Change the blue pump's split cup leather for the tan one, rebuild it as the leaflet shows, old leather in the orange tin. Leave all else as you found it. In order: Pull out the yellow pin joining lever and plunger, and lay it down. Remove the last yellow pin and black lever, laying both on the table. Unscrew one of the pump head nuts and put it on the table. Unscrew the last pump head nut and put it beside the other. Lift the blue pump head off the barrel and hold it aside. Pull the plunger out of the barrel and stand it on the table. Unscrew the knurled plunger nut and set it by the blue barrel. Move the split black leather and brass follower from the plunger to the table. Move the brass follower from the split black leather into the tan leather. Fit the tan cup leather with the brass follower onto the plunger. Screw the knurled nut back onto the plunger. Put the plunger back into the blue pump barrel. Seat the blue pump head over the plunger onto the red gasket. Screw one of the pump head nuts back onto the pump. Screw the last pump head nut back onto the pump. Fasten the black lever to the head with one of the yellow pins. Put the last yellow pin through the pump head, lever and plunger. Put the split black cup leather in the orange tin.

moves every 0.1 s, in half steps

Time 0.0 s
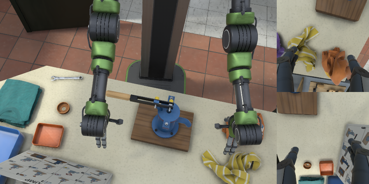C563 R462771346500600500490500400126t500425646i512574647m488574647e467684410 L594779342500600500510500600126t500575645i512426647m488426647e588693406

R500496506t500501500i500499500m500499500 L499496504t500499500i500501500m500501500
R503496495494494500500t500509500i500491500m500491500 L499498498495494497500t500491500i500509500m500509500
R504494478485486498500t500512500i500488500m500488500 L500498485486486494500t500488500i500512500m500512500
R513486465479466493500t500511500i500489500m500489500 L500494471472468489500t500489500i500511500m500511500
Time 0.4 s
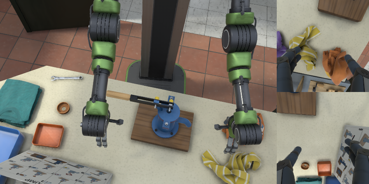C563 R462770344501600496495496400111t500435646i512563647m488563647e468685410 L594779340502600497505503600112t500565646i512436647m488436647e588693406

R523474458478442488500t500510499i500490499m500490499 L498486459460450484500t500489500i500511500m500511500
R533464463481426485500t500511500i500489500m500489500 L494472466452442485500t500489500i500511500m500511500
R538460472485424485500t500511500i500489500m500489500 L489456484449444490500t500489500i500511500m500511500
R538458481490426486500t500512500i500488500m500488500 L488442508448450494500t500489500i500511500m500511500
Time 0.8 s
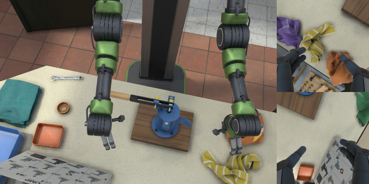C563 R467766337511599489530486406086t500448646i512551647m488551647e470687412 L593775334514596474478528593087t500552646i512449647m488449647e587703416

R542454486490424486500t500511500i500489500m500489500 L485428527446452499500t500489500i500511500m500511500
R549448488489412484500t500511500i500489500m500489500 L481410549443452504500t500489500i500511500m500511500
R558442492489400482500t500511500i500488500m500488500 L476394567442448508500t500489500i500511500m500511500
R562438499489392482500t500512500i500488500m500488500 L470384577446444516500t500489500i500512500m500512500
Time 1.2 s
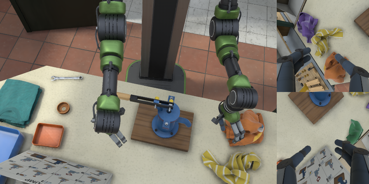C563 R475758335525596492568477431059t500461646i512537647m488537647e473689413 L590761340522585452455553572060t500539646i512462647m488462647e585716438

R565434508489388484500t500511500i500489500m500489500 L461382582453436524500t500488500i500512500m500512500
R564436521487388485500t500507499i500495499m500495499 L449384577462426536500t500488500i500512500m500512500
R563438530488388487500t500502500i500498500m500498500 L438392572472418548500t500491500
R560442541486388487500t500507498i500495499m500495499 L424404568486414558500t500492498i500506499m500506499
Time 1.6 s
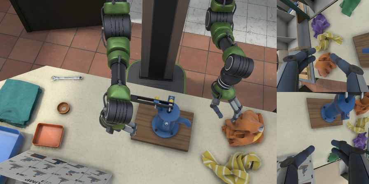C563 R486748337534594504593467483043t500470645i512530647m488530647e478695418 L583743352528579445423552536035t500526646i512474647m488474647e584722455

R554446551482388489500t500514496i500489498m500489498 L411418567499416567500t500497500i500503500m500503500
R549450561478388490500t500502500i500498500m500498500 L401430568511418574500t500494498i500505499m500505499
R543456569474388491500t500496502i500502501m500502501 L395444568522424575500t500486496i500511497m500511497
R538460574468390491500 L392458567531432572500t500498500i500502500m500502500
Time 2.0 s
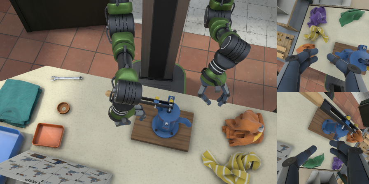C563 R494740346534593514583463542036t500473645i512526646m488526646e480704428 L568733362517590460402517498017t500516643i512482645m488482645e583723459

R534462580462392492500t500496501 L402472558535444563500t500494499i500505499m500505499
R528464583454396492500 L421484544533460549500t500507503i500497502m500497502
R525464586448404492500 L444492531525474535500
R521462586443414491500 L468496518i500497501m500497501
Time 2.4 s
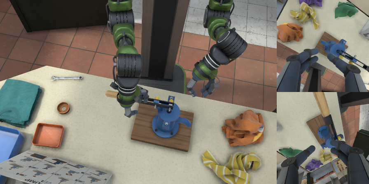C563 R498735359531595509545477586039t500471646i512527647m488528647e480714444 L555730369499597477403494477024t500521646i512480647m488480647e582723459

R516462579445428491500 Lt500502500
R510468564456446492500
R506476544469464494500 L499498502501498502500
R503486524482480497500
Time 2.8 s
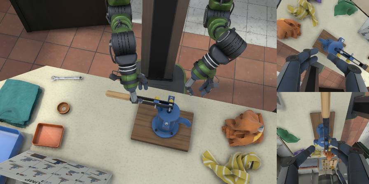C563 R500730368533594496517498599040t500471646i512527647m488528647e477721461 L554730370497598479404491475025t500522645i512479647m488479647e582723459

hold
hold
hold
hold
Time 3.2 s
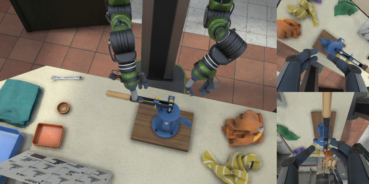C563 R500730368534594495514500599040t500471646i512527647m488528647e477722463 L554730370497598479404491474025t500522645i512479647m488479647e582723459

hold
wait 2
R501498504 L501498504
hold
hold
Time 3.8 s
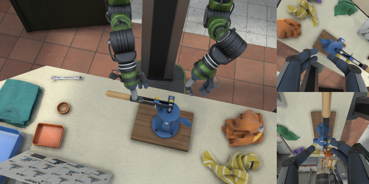C563 R500730368534594495514500599040t500471646i512527647m488528647e477722463 L554730370497598479404491474025t500522645i512479647m488479647e582723459

L499498504
R499500504
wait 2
B500500499
L501500502 B496495491
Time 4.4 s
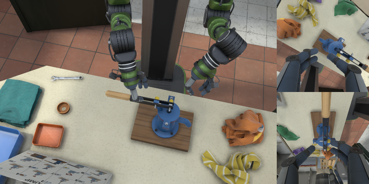C563 R500730369534594495515500599040t500471646i512527647m488528647e477722463 L554730370497598479404491474025t500522645i512479647m488479647e582723459

B489488477
B485483468
B487484471
B493491485
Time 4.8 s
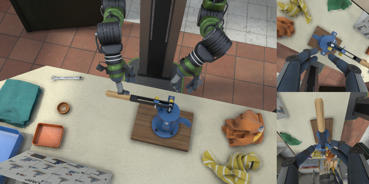C563 R485730377533594492522500598040t500471646i512527647m488528647e469722473 L539730375495598479402491482026t500522645i512479647m488479647e574723461

hold
hold
hold
hold
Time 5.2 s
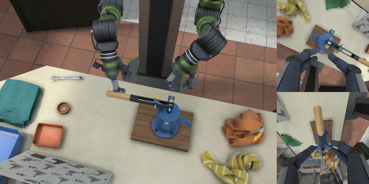C563 R484730377533594492522500597040t500471646i512528647m488528647e468722473 L538731374495598480402491482026t500522645i512479647m488479647e573723461

hold
hold
hold
hold
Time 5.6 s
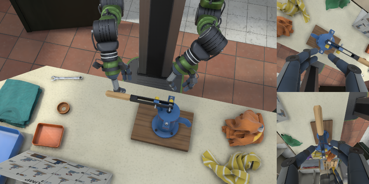C563 R483730378533594492523500597040t500471646i512528647m488528647e468722474 L537730375495598479402491482026t500522645i512479647m488479647e573723461

hold
hold
hold
L501498504
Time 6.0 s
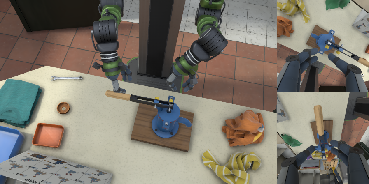C563 R484730377533594492522500597040t500471646i512528647m488528647e468722474 L538730374495598480402491482026t500522645i512479647m488479647e573723461

hold
L497498505
hold
hold
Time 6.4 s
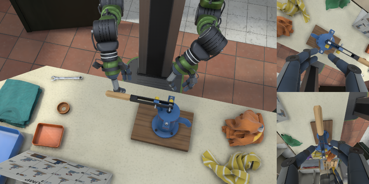C563 R484730378533594492522500597040t500471646i512528647m488528647e468722474 L537730375495598479402491482026t500522645i512479647m488479647e573723461

hold
hold
hold
hold
hold
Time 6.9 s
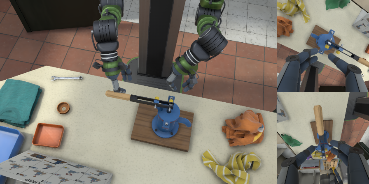C563 R484730378533594492522500597040t500471646i512528647m488528647e468722474 L538730375495598479402491482026t500522645i512479647m488479647e573723461

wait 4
L501498502
hold
hold
R508518498499500498500 L494516500t500498500i500502500m500502500
R519540493 L487536498t500493498i500506498m500506498
R532570487499500496500 L476564495t500498499i500502499m500502499
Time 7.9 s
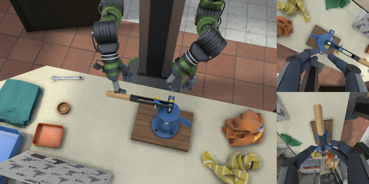C563 R485732377534594492522500597040t500471646i512528647m488528647e468722474 L537732374495598480402491482021t500520645i512481646m488481646e573723462

R541590484498500494500 L469580492t500493497i500506498m500506498
R537590485 L469578494t500500501i500500501m500500501
R528580490497500497500 L476566495t500495499i500504499m500504499
R515566496 L485540498t500492497i500506498m500506498
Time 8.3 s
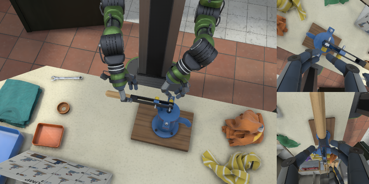C563 R490746374536593492522500597040t500471646i512528647m488528647e469723478 L532744373495598480402492482014t500516644i512484646m488484646e573724465

R508554500 Lt500503501i500498501m500498501
R502534501
hold
L501500502
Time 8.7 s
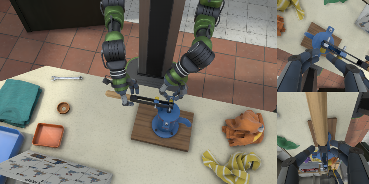C563 R491752374536593491522500597040t500471646i512528647m488528647e469723480 L531747373495598479402491482017t500518645i512483646m488483646e573724465

Rt500505500i500495500m500495500 Lt500501501
R501500502
Rt500505500i500495500m500495500
Rt500505500i500495500m500495500
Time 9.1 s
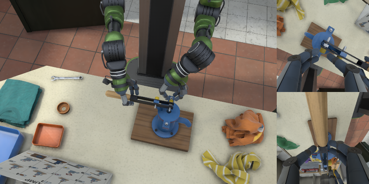C563 R491753374536593491522501597031t500476646i512523647m488523647e469723480 L531747373495598479402491482019t500519646i512483647m488483647e573724465

Rt500505500i500495500m500495500
Rt500505500i500495500m500495500
Rt500505500i500494500m500494500
Rt500505500i500494500m500494500
